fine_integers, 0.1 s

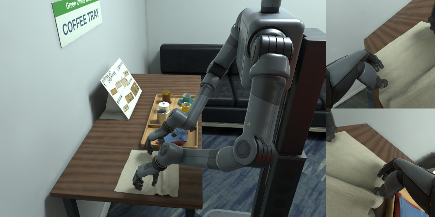R 478 -10 34, -1 5 -100, 100 3 0, 32, tips 17 23 123, 26 72 124, 6 72 124, -15 71 121. L 476 205 33, -1 -5 -100, -100 -4 1, 36, tips 17 -21 124, 26 -73 125, 6 -73 124, -15 -73 121. Base. Camera 260 1018 868, 15 -86 -49, -99 -16 -2
47827,-957,3426,-21608,-22277,-474,3188,1704,2315,12331,2577,7155,12439,560,7151,12426,-1475,7127,12129,47584,20533,3271,22401,-21457,454,3590,1683,-2076,12362,2592,-7314,12455,560,-7316,12437,-1493,-7327,12129,0,0,0

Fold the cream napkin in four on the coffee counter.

47737,-935,2735,-21600,-22295,-493,2991,1701,2530,12335,2587,7057,12440,560,7060,12479,-1498,7080,12132,47549,20431,2659,22400,-21457,548,3588,1702,-2089,12316,2586,-7345,12451,560,-7324,12433,-1519,-7313,12131,0,0,1
